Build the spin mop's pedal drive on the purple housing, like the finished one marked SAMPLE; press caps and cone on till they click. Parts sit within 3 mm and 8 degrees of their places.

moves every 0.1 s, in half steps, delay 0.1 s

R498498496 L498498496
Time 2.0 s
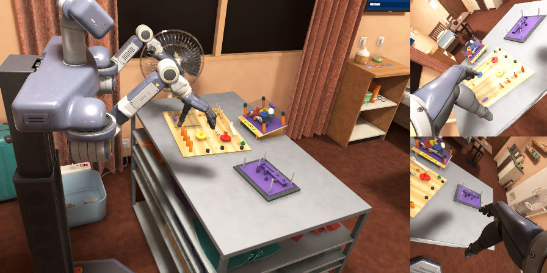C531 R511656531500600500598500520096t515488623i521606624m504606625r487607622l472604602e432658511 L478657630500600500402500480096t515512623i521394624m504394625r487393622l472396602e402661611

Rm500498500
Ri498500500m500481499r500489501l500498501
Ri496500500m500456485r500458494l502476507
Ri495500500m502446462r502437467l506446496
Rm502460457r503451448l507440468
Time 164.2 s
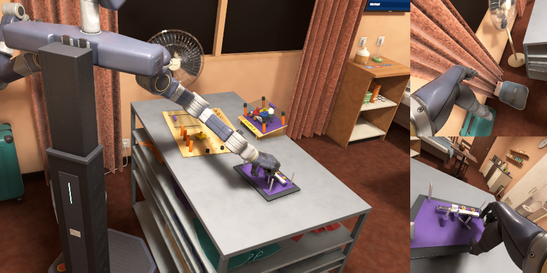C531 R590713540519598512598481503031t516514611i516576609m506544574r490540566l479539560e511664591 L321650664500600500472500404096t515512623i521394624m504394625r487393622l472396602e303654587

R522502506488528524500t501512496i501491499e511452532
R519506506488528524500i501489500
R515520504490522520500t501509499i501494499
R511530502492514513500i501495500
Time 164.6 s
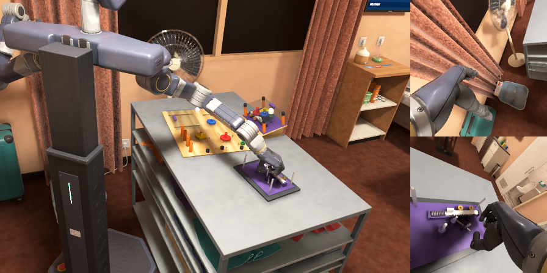C531 R594715541503600502599497485013t517526607i517565608m506544574r490540566l479539560e514656596 L321650664500600500472500404096t515512623i521394624m504394625r487393622l472396602e303654587

R504524499498508507500t500504500
Rt499495499i500497499
Rt500498500i500499500
Ri500499500
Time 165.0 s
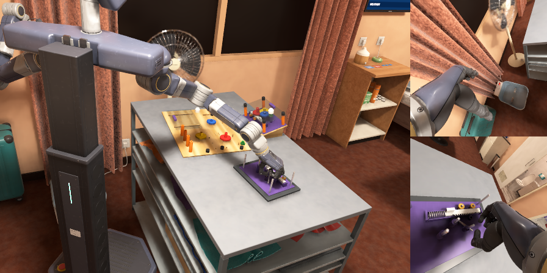C531 R595718541500600500598500481011t517527606i518562608m506544574r490540566l479539560e514656595 L321650663500600500472500404096t515512623i521394624m504394625r487393622l472396602e303654587

Rt501503500i501497499m500500498r500501499l500500498
Rt500504500i500501500m499500500r500500501l501500500
Rt500502499i500499499m500500499r499500500
Rt500502500i499502500m500500501r500500501l500500501
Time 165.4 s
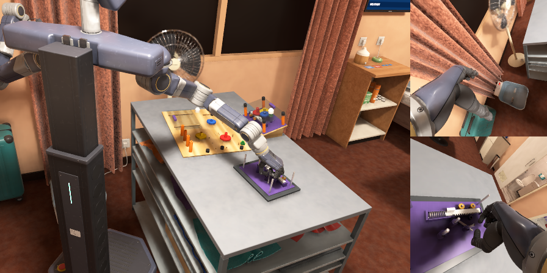C531 R594718541500600500598500482007t517531606i518562607m506544574r490540566l479539560e514656595 L321650664500600500472500404096t515512623i521394624m504394625r487393622l472396602e303654587

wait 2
R499524498500508500500
R499546498500514500500
R499546498e495510496
R499534498500504500500
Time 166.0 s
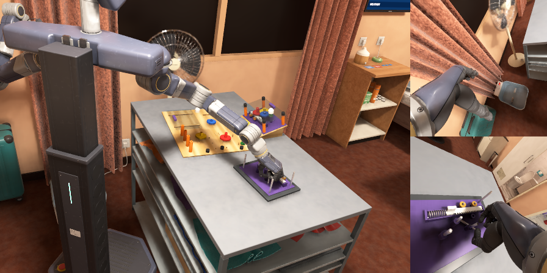C531 R594724541500600500597500476007t517532606i518563607m506544574r490540566l478539560e513658595 L321650664500600500472500404096t515512623i521394624m504394625r487393622l472396602e303654587

R498518497
hold
hold
hold
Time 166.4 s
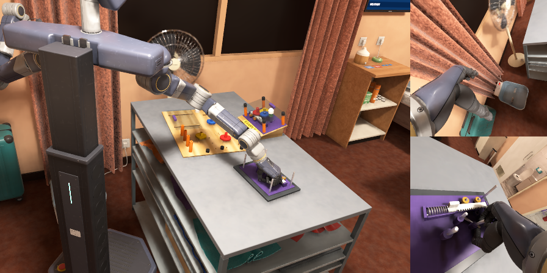C531 R594728541500600500597500475007t517532606i518563607m506544574r490540566l478539560e513658594 L321650664500600500472500404096t515512623i521394624m504394625r487393622l472396602e303654587

hold
hold
R502502499
hold
hold
R499500498i500500501
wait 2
Rt500505500i500495500
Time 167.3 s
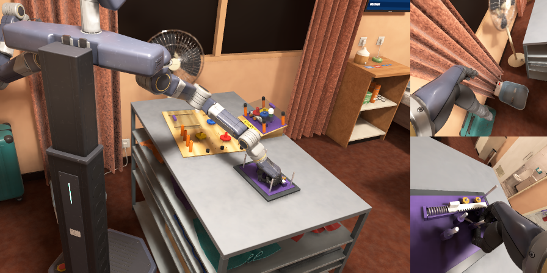C531 R594728541500600500597500475007t517532606i518563608m506544574r490540566l478539560e513659594 L321650664500600500472500404096t515512623i521394624m504394625r487393622l472396602e303654587

hold
Ri501495500
Ri501495500
Ri501495500
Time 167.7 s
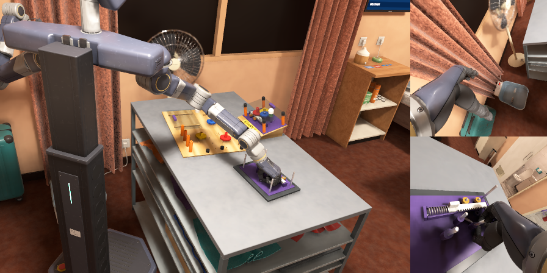C531 R594728541500600500597500475000t517537606i519557608m506544574r490540566l478539560e513659594 L321650664500600500472500404096t515512623i521394624m504394625r487393622l472396602e303654587

Rt500501500i500495500
Rt500502500i500496500
Rt500499500i499500500
Rt500501498i500498498m500500499r500500499l500500499
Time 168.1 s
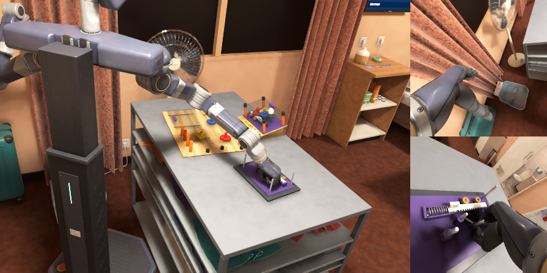C531 R594728541500600500597500475000t517537607i519554608m506544574r490540566l478539560e513658594 L321650664500600500472500404096t515512623i521394624m504394625r487393622l472396602e303654587

Rt501502498i501497498m500500497r500500497l501500497
hold
Rt501503499i501497499m500500497r500500497l501501497
Rt500503499i500497499m500500497r500500497
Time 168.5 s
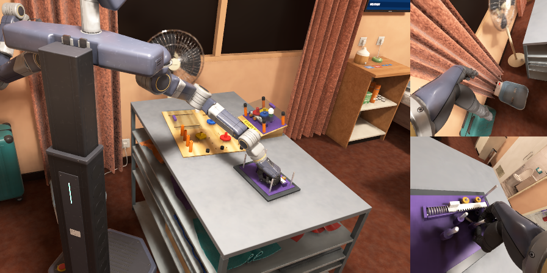C531 R594728541500600500597500475000t518537606i520553607m506544570r490540562l479540556e513659594 L321650664500600500472500404096t515512623i521394624m504394625r487393622l472396602e303654587

Rm500500497l500500498
Rm500500497r500500497l500500498
R499496498
R499488498m500500497r500501498l500501498
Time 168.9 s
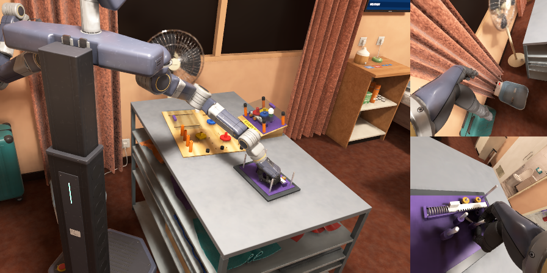C531 R594728541500600500597500475000t518537606i519553608m506544567r491540560l479540554e513658594 L321650664500600500472500404096t515512623i521394624m504394625r487393622l472396602e303654587

R500482497
R500480497
R500480497t500504498i501496498m500501499r499501499l500501499
R500482500
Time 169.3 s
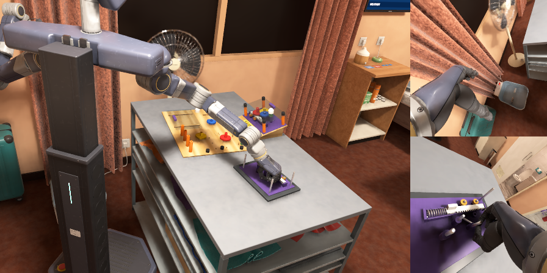C531 R594724541500600500597500475000t518537606i519553608m506544565r490541558l479541553e513657595 L321650664500600500472500404096t515512623i521394624m504394625r487393622l472396602e303654587

R499486498
hold
hold
hold
hold
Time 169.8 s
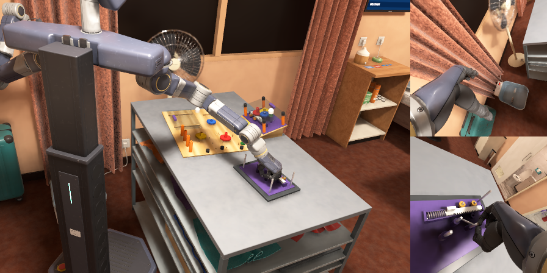C531 R594722541500600500597500475000t518537606i519553608m506545564r490542558l478541552e513656596 L321650664500600500472500404096t515512623i521394624m504394625r487393622l472396602e303654587

hold
R499488498
R499478498
R500474500
R502474499e505484506
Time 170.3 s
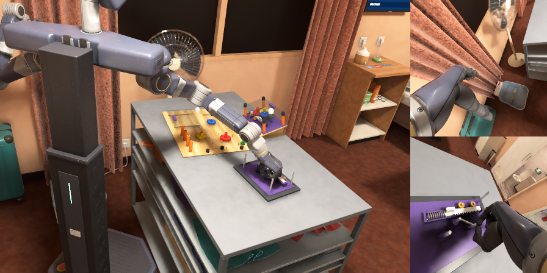C531 R594719541500600500597500475000t517537606i519553608m506545564r490542558l478541552e513655597 L321650664500600500472500404096t515512623i521394624m504394625r487393622l472396602e303654587

R500474497e505484506
R498476497e503484508
R500476500
R502478499
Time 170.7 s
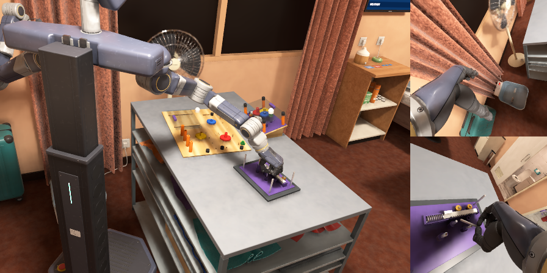C531 R594714541500600500597500475000t517537606i519553608m506545564r490542558l478541552e514652598 L321650664500600500472500404096t515512623i521394624m504394625r487393622l472396602e303654587

R500486497
hold
hold
hold
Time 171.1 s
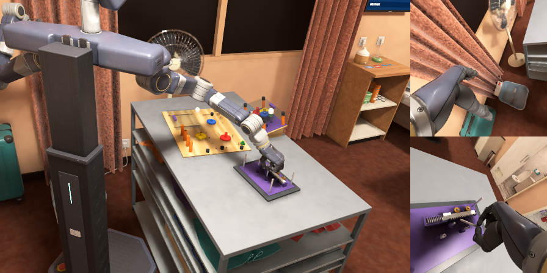C531 R594711541500600500597500475000t517537606i519553608m506545564r490542558l478541552e514651598 L321650664500600500472500404096t515512623i521394624m504394625r487393622l472396602e303654587

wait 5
R499470498
R500444500498496501500
R503442500491488502500
R504456502485478503500e502488503
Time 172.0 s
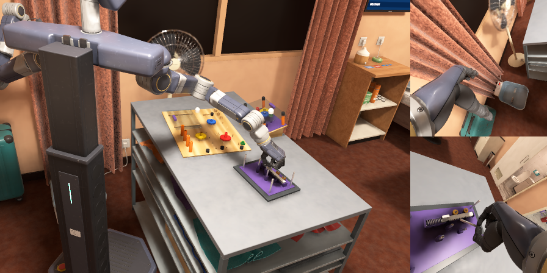C531 R594704541500600499597500477000t517537606i519553608m506545564r490542558l478541552e515648599 L321650664500600500472500404096t515512623i521394624m504394625r487393622l472396602e303654587

R505476504482472503500e500498500
R507492502480470503500
R505500504480470503500
R505502504480468500500t501503499r500501499
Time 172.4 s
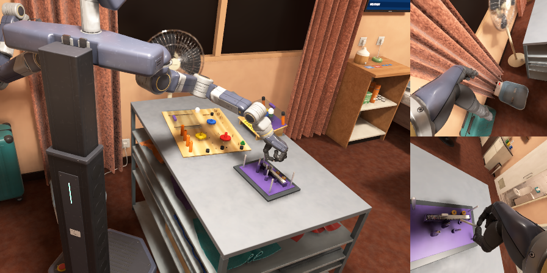C531 R596699542499599484600500498000t517537606i519553608m506545564r490542558l478541552e514650599 L321650664500600500472500404096t515512623i521394624m504394625r487393622l472396602e303654587

R505502504482468499500
R505502504480470497500
R505500504479470495500
R502500503479470495500e483524497
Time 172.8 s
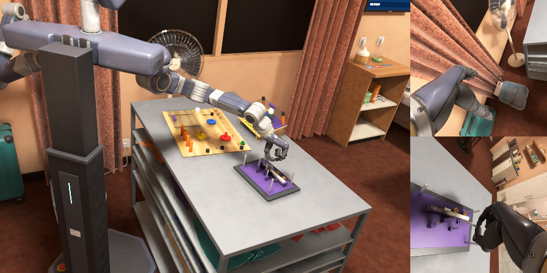C531 R597700542506595470598501521000t518537606i519553608m506545564r490543557l478542552e510656598 L321650664500600500472500404096t515512623i521394624m504394625r487393622l472396602e303654587

R502502503481470494500
R504502502482470493500
R503502500481470491500
R501502502481470491500
